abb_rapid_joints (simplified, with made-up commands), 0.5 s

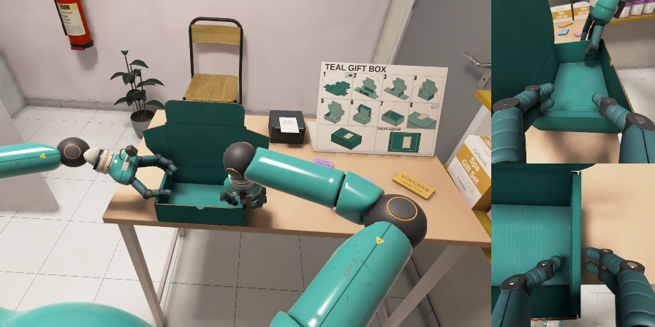R joints 123 67 -78 114 80 -82 154, 554 -134 45, 36 1 -93, 20 -98 7, 33, tips 0 -25 145, 12 25 146, -12 24 146. L joints 98 83 -66 113 -50 29 -146, 547 74 83, 25 -85 -46, -97 -19 -18, 54, tips 0 36 146, 12 -35 147, -12 -35 146. Torso joints 311. Base. Camera 6 -220 667, 74 12 -66, 19 -98 4
T_ROB_R: MoveAbsJ [122.6,67.2,-78.4,114.4,80.0,-81.5,154.1], v10, fine, tool0;
T_ROB_R: g_MoveTo 32.7;
T_ROB_R: Set_thumb [0.0,-25.2,145.3];
T_ROB_R: Set_index [11.5,24.7,146.5];
T_ROB_R: Set_middle [-11.5,24.4,146.2];
T_ROB_L: MoveAbsJ [97.7,82.8,-65.8,113.0,-50.4,28.7,-145.8], v10, fine, tool0;
T_ROB_L: g_MoveTo 53.8;
T_ROB_L: Set_thumb [0.0,36.2,145.5];
T_ROB_L: Set_index [11.5,-34.5,146.7];
T_ROB_L: Set_middle [-11.5,-35.0,146.1];
Set_torso [310.9];
Set_base [0.0,0.0,0.0];

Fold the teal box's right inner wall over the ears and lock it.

T_ROB_R: MoveAbsJ [121.9,75.1,-72.5,117.1,84.5,-74.3,136.0], v100, fine, tool0;
T_ROB_R: g_MoveTo 39.5;
T_ROB_R: Set_thumb [0.0,-29.4,145.4];
T_ROB_R: Set_index [11.5,27.4,146.5];
T_ROB_R: Set_middle [-11.5,27.4,146.2];
T_ROB_L: MoveAbsJ [96.8,82.6,-66.4,113.4,-51.4,27.5,-146.8], v20, fine, tool0;
T_ROB_L: g_MoveTo 57.5;
T_ROB_L: Set_thumb [0.0,39.3,146.3];
T_ROB_L: Set_index [11.5,-34.9,146.7];
T_ROB_L: Set_middle [-11.5,-35.0,147.1];
